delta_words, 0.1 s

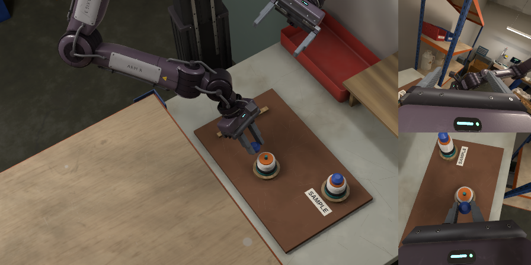R 18 1331 904, 40 86 -33, -64 0 -77, 29. L 85 1051 1025, -63 7 -78, -75 -31 58, 110. Base. Camera 1429, -8 81 58, 100 10 0

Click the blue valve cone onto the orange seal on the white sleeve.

R right 22 up 15 near 18 close 29 L right 1
